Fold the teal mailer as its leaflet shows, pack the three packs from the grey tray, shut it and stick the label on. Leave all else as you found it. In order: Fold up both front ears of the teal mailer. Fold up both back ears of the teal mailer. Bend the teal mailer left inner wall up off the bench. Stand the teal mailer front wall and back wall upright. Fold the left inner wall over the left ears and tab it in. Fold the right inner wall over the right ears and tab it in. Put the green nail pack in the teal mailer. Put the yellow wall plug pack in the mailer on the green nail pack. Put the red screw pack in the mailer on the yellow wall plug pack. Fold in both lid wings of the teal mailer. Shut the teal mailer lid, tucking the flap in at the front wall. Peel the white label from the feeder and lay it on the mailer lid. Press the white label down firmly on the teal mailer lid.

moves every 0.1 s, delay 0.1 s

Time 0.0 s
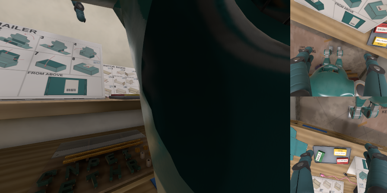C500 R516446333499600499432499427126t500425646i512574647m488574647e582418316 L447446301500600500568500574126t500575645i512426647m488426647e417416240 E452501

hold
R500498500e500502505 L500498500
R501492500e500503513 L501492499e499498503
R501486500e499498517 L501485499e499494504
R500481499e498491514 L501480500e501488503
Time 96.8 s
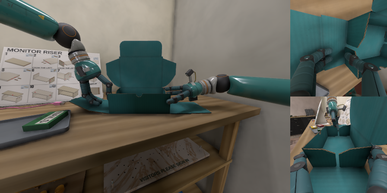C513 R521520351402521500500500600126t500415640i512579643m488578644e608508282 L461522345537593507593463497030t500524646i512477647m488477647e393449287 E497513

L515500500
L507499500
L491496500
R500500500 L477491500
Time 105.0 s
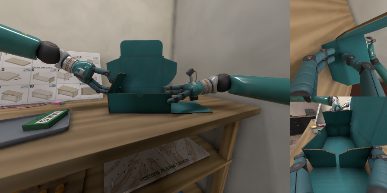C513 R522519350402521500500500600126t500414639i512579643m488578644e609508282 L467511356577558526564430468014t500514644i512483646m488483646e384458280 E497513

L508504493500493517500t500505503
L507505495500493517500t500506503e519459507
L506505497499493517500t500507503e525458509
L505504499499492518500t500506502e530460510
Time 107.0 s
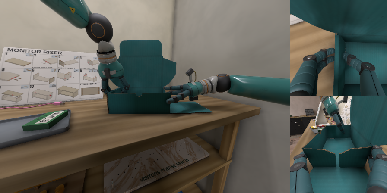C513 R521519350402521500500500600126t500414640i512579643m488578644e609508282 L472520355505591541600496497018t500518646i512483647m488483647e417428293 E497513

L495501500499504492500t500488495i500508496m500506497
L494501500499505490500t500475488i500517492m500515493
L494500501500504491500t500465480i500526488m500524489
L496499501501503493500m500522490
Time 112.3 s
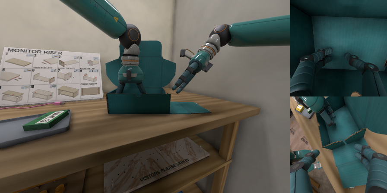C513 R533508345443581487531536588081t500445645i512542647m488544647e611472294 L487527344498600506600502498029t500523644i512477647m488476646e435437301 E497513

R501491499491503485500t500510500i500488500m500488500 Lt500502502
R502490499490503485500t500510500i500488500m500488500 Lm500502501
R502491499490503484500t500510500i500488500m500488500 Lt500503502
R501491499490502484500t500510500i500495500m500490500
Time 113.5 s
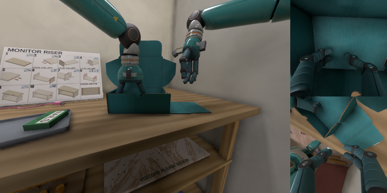C513 R542502343475591468570540559024t500479644i512519646m488519646e600459301 L487527344498600506600502498029t500523645i512477647m488477647e435437301 E497513

R517508503501518503500
R517508503501518503500
R517508503501518503500m500503500 Lm500501500
R517508503501518503500i500501500
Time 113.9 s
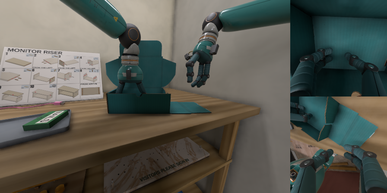C513 R550506345462590479583544535029t500477646i512523647m488522647e611461294 L487527344498600506600502498029t500524645i512477647m488478647e435437301 E497513

R516507503501518503500 Lt500504502
R517508503500518503500
R517509503500518503500
R515510503501517503500 Lt500505502
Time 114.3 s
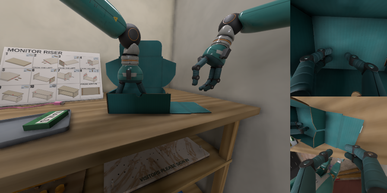C513 R556508346454588490587547515030t500476646i512523647m488523646e620461285 L487527344498600506600502498029t500523645i512477647m488477646e435437301 E497513

R514513503501515503500
R509524502500510502500
R503535501500505501500
R500533501
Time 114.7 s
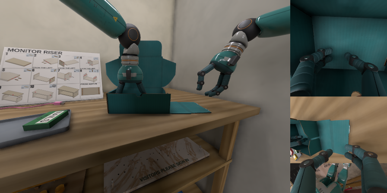C513 R561517346450587500587550498030t500476646i512523647m488523646e624464280 L487527344498600506600502498029t500523645i512477647m488477646e435437301 E497513

R498524501 Lt500506502
R498515502
R499511501
R500506501 Lm500501501
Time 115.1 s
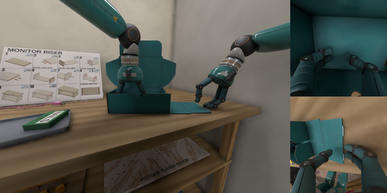C513 R560526347450587501587550498028t500476646i512521646m488521646e624467281 L487527344498600506600502498029t500524645i512477647m488477646e435437301 E497513

R499505501
Ri500503501m500503501
Ri500504502m500503502 Lt500506502
Rm500504502
R497504501i500505502 L499512499499500500500
R495503502m500505502
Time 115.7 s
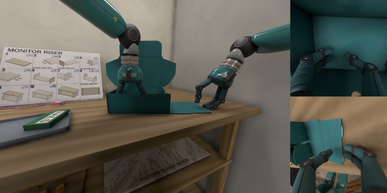C513 R560526347450587501587550498028t500476646i512521646m488521646e624467281 L487527344498600506600502498029t500524645i512477647m488477647e434437301 E497513

R492503503i500505502 L499513499t500506502
R491503503i500505501 L500513499499500500500
R492503502500499500500m500504501 Lm500500501
R493504501
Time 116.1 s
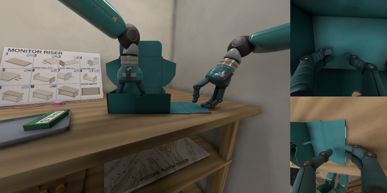C513 R558525347451587501587549498030t500476646i512524647m488524647e623468282 L487527344499600506600501498030t500524646i512477647m488478646e434437301 E497513

Lm500500501
hold
Ri500500501m500500501 Lm500500501
hold
R496505501i500499500m500499500
R495503501 Lt500507502m500500501
R494500501i500499500m500499500 L499513499
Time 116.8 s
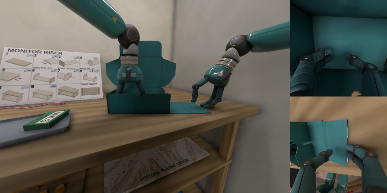C513 R557525347451587501587549499032t500476646i512525647m488525647e622467283 L487527344499600506600501498029t500524645i512477647m488477646e434437301 E497513

R493493501i500498500m500498500
R492486501m500496500
R489481501i500495499m500493499
R486480501i500493499m500491499
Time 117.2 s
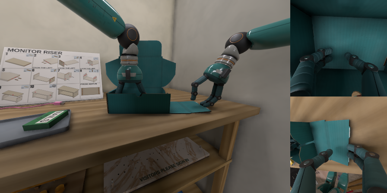C513 R556521347451587501587549499036t500476646i512529648m488529648e622466283 L487527344499600506600501498029t500524645i512477647m488477646e434437301 E497513

R483481501i500491499m500490498
R481484501i500490499m500489498
R481488501i500489498m500488497 L501513499500501500500t500508502
R485494500499499502500i500489498m500488497
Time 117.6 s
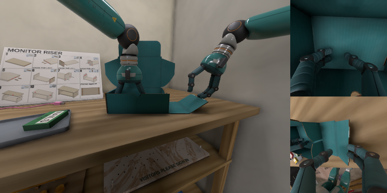C513 R550512348452588501587548499032t500476646i512525646m488525647e620463285 L487527344499600506600502498029t500522645i512477647m488475646e434437301 E497513

R499503500i500491499m500490497 Lt500509502
R514510500
R522515500i500499501m500498499e509501490 Lm500502502
R523516501i500501501 Lm500502502
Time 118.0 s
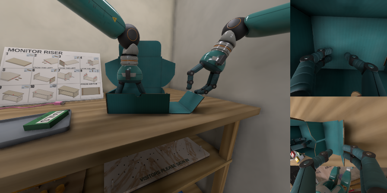C513 R554514347450587501587550499024t500476646i512516645m488517645e622464283 L487527344499600506600501498030t500524645i512477647m488477646e434437301 E497513

R518519501i500503501m500501500
R511521501i500505501m500504501
R503520501i500505501m500505502
R495517501m500505501 Lt500505502
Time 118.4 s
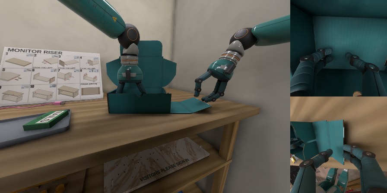C513 R560522347450587500587550499026t500476646i512520646m488519646e624466281 L487527344499600506600501498031t500526645i512477647m488479646e434437301 E497513

R486509502i500502500 Lm500498502
R479501502 Lt500504501m500497502
R477492501
R479485501 Lt500503501
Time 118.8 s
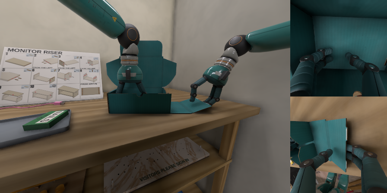C513 R553524347450587500587550499030t500476646i512523647m488523646e621468284 L487527344499600506600501498031t500526645i512477647m488479646e434437301 E497513

R480479502500500497500 Lm500496503
R480476502501500494500 Lt500502502
R479475501501500492500e486482512 Lm500496503
R478477501501500491500e482482515 Lm500496502
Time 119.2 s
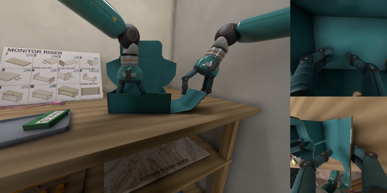C513 R544514347456590501590544499031t500476646i512524647m488524646e616462289 L487527344499600506600501498030t500525646i512477647m488478646e434437301 E497513

R475479502501500489500 Lm500496502
R474483501500501487500i500498500m500498501 Lt500503501m500495502
R471485502500501487500 Lt500503501
R470488502500500487500m500497500
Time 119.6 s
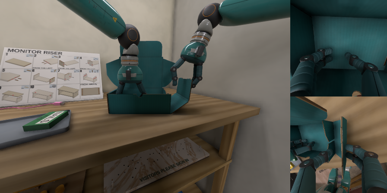C513 R532505347474597502597526499031t500476646i512524647m488524647e604456298 L488527344499600506600501498030t500524646i512477647m488478646e434437301 E497513

R471491501501500488500i500497500
R476495501501501490500i500497499 Lt500502501
R490497502500500496500
R506499502500500502500 Lm500495502
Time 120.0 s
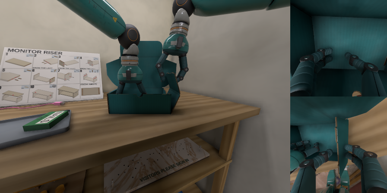C513 R523502347488599503599512499029t500476646i512522647m488523647e592453304 L488527344500600506600501498030t500524646i512477647m488478646e434437301 E497513

R524500501500500509500 Lt500502500
R535502501499499514500m500500499
R538503501499499516500i500501500 Lm500494503
R537503501499499517500m500501500e541507471
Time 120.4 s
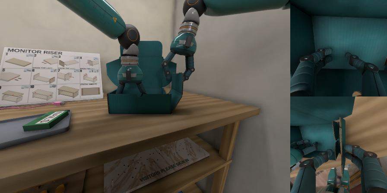C513 R534502348473596503596527499029t500476646i512522646m488522646e607457296 L488527344499600506600501498030t500524645i512477647m488478646e434437301 E497513

R536503501499499518500e538508469
R535502501499500518500
R530501501499500516500 Lt500501501
R522499501500500512500 Lm500493503
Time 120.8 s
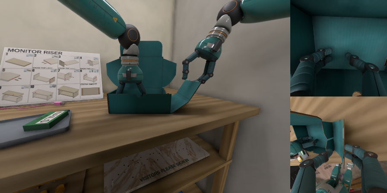C513 R549502347448586502586552499030t500476646i512523646m488523647e621460283 L488527344499600506600501498030t500525645i512477647m488478646e434437301 E497513

R511500501500500506500
hold
hold
Lm500493504
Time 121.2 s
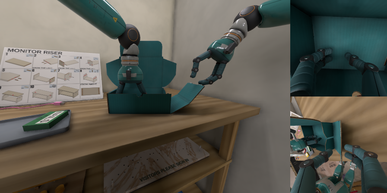C513 R553501347442581502581558500030t500476646i512523646m488523647e623461281 L488527344499600506600501498030t500524645i512477647m488477646e434437301 E497513

hold
R500502502
R500502502499499500500
R500502502 Lt500501501
hold
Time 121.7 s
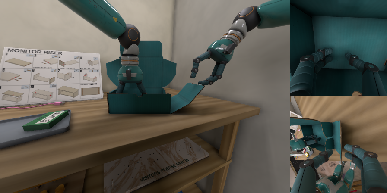C513 R553502347442581501581558500030t500476646i512523646m488523647e623461282 L488527344499600506600501498030t500524645i512477647m488478646e435437301 E497513

Lm500492503
Lt500501501
R501502502502501502500t500506500i500496500m500495500 Lm500492503
R504503503504503504500 Lm500492503
R507503504507505506500i500496500m500495500
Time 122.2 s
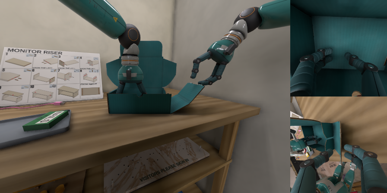C513 R554502348439579505579561500023t500480646i512520646m488520647e625461280 L488527344499600506600501498029t500524646i512477647m488477647e434437301 E497513

R509504505510506508500t500504498m500497499
R511505506511506509500t500510496i500493498m500492498 Lm500492503
R511505506511507509500t500499500i500499500m500499500
R511506507512507509500m500501501
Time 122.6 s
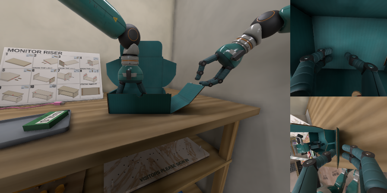C513 R558503350431569523571570503011t500487643i512515645m488514646e631461270 L488527344499600506600501498029t500524646i512477647m488477647e434437301 E497513

R509508507512506509500t500495502
R505515508511503509500 Lt500502501m500491503
R498525510511500507500
R493530511510497505500
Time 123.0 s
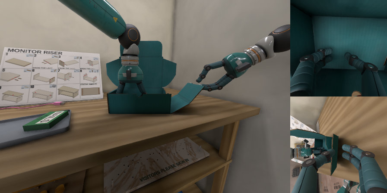C513 R560511354425553539562577515018t500482645i512517646m488516647e634466264 L488527344499600506600501498029t500523646i512477647m488477646e434437301 E497513

R491529510508496504500e496524508
R494520508505497502500e496516507
R497509503
R499503501
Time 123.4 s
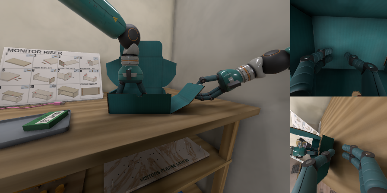C513 R558518357422549539559578522018t500482645i512517646m488516647e633473267 L488527344499600506600501498029t500523646i512477647m488477646e434437301 E497513

Lt500503500
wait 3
R500500501 Lt500502501
hold
Lm500490504
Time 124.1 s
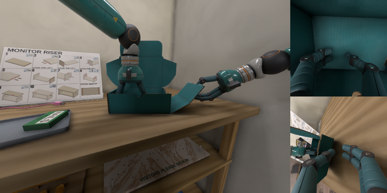C513 R558518357422549539559577522018t500482645i512517646m488516647e633473267 L488527344499600506600501498030t500524645i512477647m488477646e435437301 E497513

hold
hold
R492501502500498500500
R483502503500495500500
R477502503500493500500 Lm500490504
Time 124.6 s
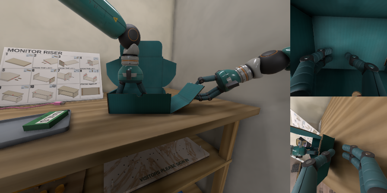C513 R553518357420549535558578525018t500482645i512517646m488517647e631475269 L488527344499600506600501498030t500524645i512477647m488477646e435437301 E497513

R474500504500493500500
R473494504500492500500 Lt500502502
R473489503500492500500
R473489503499494500500
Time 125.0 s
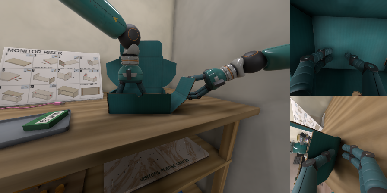C513 R541514358416548526555578532017t500483645i512517646m488517647e626477277 L488527344499600506600501498029t500523646i512477647m488477647e435437301 E497513

R472491502499495500500 Lm500490504
R470494502500497500500 Lt500503501
R471497501500499498500t500498501
R477499499500502495500e493487510
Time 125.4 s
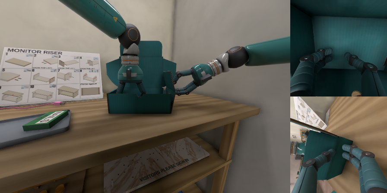C513 R530512358416549522554577533017t500483645i512517646m488517647e621477283 L488527344499600506600501498029t500524646i512477647m488477647e434437301 E497513

R483500498500504491500 Lt500503500
R487503495500505487500 Lm500491503
R490504494499507484500t500494502
R493506495499508483500 Lm500498502
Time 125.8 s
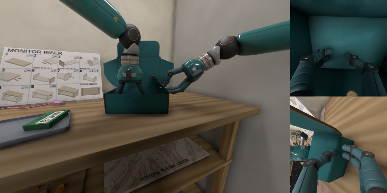C513 R525511357428563529569566529015t500485644i512517646m488517647e619466286 L487527344497600505600503498034t500524645i512477647m488468648e435437301 E497513

R493507496499507482500t500493502 Lt500499500i500501500m500500501
R493508498499507482500 Lt500493498i500506498m500509498
R494509499499508482500t500494503e481483515 Lt500486496i500511497m500516497
R494510500499508482500t500494503e477484517 Lt500480492i500515495m500522495
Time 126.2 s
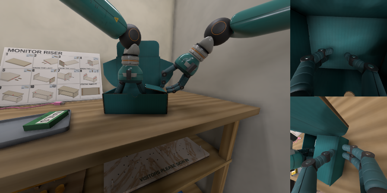C513 R524511356449578536586547520018t500482645i512517646m488517647e613457291 L487527344497600505600503498026t500518644i512483645m488467646e435437301 E497513

R495512502499508482500 Lt500483493m500523495
R497512503499508482500t500498501 Lt500513505i500490503m500504503
R498513501499508483500 Lt500519507m500495506
R497515501500507484500t500499500 Lt500518506i500484505m500490507
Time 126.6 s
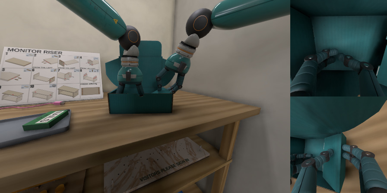C513 R523515356475588539597523509022t500479647i512517646m488517647e603453298 L487528344498600506600502498011t500512642i512485645m488484643e435437301 E497513

R497517502500507485500t500501500 Lt500516505i500488503m500490506
R498516502499506487500 Lt500514504i500490502m500488505
R499515502499504490500t500502500 Lt500514504i500491502m500487505
R501512502499503494500t500503499 Lt500514503m500486505
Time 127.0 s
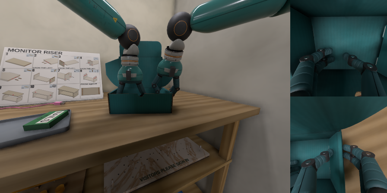C513 R522520356495591541600505501022t500479646i512518646m488518647e592453304 L488527344499600506600501498023t500520644i512476647m488483645e434437301 E497513

R501507501i500499500m500498499 Lt500514503m500485505
Rt500503499 Lt500513503m500484505
Li500496501m500483505
Rm500497499 Li500497501m500481505
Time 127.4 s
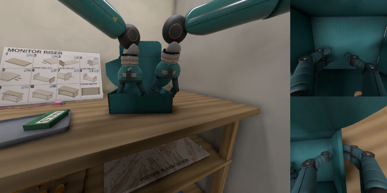C513 R522520356497591541600504500020t500481646i512518646m488518647e591453304 L488527344499600506600501498029t500525645i512474647m488482646e434437301 E497513

R502504501499500500500t500507498i500496499m500495498 Lt500510503i500498500m500480504
R502504501499498503500t500519492i500486495m500486495 Li500499500m500479504
R503503501499497506500t500529484i500478490m500477490 Li500499500m500479504
R504502500499496509500t500531482i500476489m500475489 Li500503500m500479504
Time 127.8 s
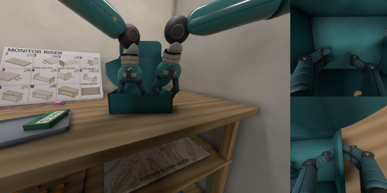C513 R522521356492591540600508502014t500484644i512515645m488516646e594453303 L488527344500600506600500498031t500525645i512473647m488480646e434437301 E497513

R504501500499495511500i500476489m500475489e522501489 Lt500509503m500478504
R503500500500495510500e519501490 Li500503499e503502501
R502498501500497507500t500524486i500480491 Lt500508502
Lt500508502
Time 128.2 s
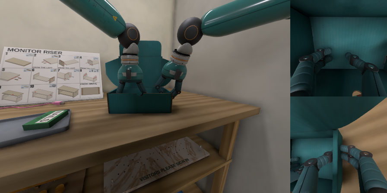C513 R523521356477589539597521508004t500489643i512510644m488510644e601454299 L488527344500600506600500498036t500528647i512476646m488473647e434436301 E497513

Lt500506501i500501500
Lt500504501
Rt500526484 Lt500503501m500487503
Lt500502501m500488503
Lm500489503
Lt500501500m500490503
Lm500491503
Rt500524486i500483492m500483492 Lt500499500
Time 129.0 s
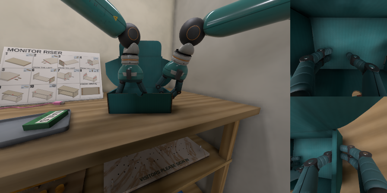C513 R523521356477589539597522508004t500489643i512509644m488510644e602454299 L488527344499600506600501498036t500528646i512477646m488473647e435436301 E497513

R500500501500501498500t500519490i500487495m500487495 Lm500492503
R499501501500502496500t500515493i500491497m500490497 Lt500498500m500493503
R499502501500503493500t500512494i500493497m500492497 Lt500497500m500494503
R499504501500504490500t500510496i500494498m500493498 Lm500495502
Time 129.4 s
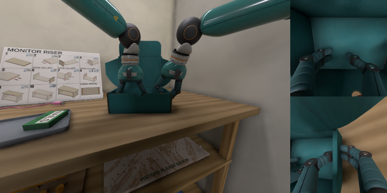C513 R523521356486590540599513504005t500489643i512510645m488511645e599454301 L488527344499600506600501498036t500527646i512477646m488472647e435436301 E497513

R498506501500505489500t500509496i500495498m500494498 Lt500496499m500496502
R498507501500505489500t500508497i500496498m500495498 Lm500497502
R499508501499504491500t500507497 Lt500495499m500498502
R499508501499503493500t500506498i500496499m500496499 Lm500499502
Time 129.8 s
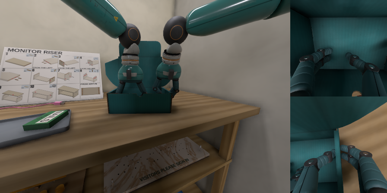C513 R523521356500591541600500499005t500489643i512511644m488511645e590452305 L488527345499600506600502498033t500526646i512477646m488473647e435436301 E497513

R500508501t500505498
Lm500500502
Rt500504499 Lt500497499
Lm500501502
Rt500503499i500497499m500496499 L498511498t500503500i500495500m500496502
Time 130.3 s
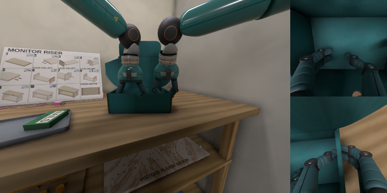C513 R523521356504591541600497497005t500489643i512511645m488512645e588452306 L487527345498600506600502497030t500523645i512477646m488474646e435436301 E497513

R501506501t500501500i500499500m500499500 L498499498t500514500i500486500m500485502
R501504500t500499500i500501500m500501500 L497484499t500523500i500482500m500477501
R501500499497500500500t500498500i500502500m500502500 L496465500500499498500t500517500m500478500
R501495496495500500500t500497500i500503500m500503500 L494453499t500508500m500491498
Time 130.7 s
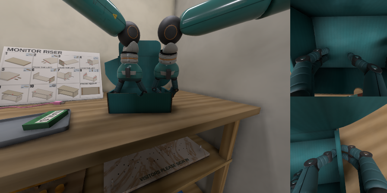C513 R523521356504591540600497497008t500488643i512512645m488513645e588452305 L487522344499600505600502498061t500539645i512463647m488459648e433432299 E497513

R501486490490500501500 L486458499500498499500t500501500
R501478485485499502500i500502500 L477467499499497500500m500504499
R501476484484498502500t500498500i500502500m500502500e500487497 L467480498498497500500m500504500e476488487
R502477485484496501500t500498501i500502501m500502501 L458490497498497500500m500504500e470492486
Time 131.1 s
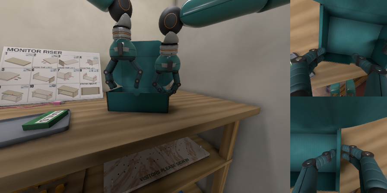C513 R523514351502597525600499499013t500485644i512515645m488515645e589448304 L479505343500600505600500501069t500543645i512459646m488455647e423425293 E497513

R504479487486493500500t500497501i500502501m500502501 L452496496498496500500e465498486
R507482489489490500500t500497501i500502501m500502501 L449499495497495500500e464500484
R510487492492486499500t500497501i500502501 L453503488497495500500
R512489495494484499500 L458504481498495500500
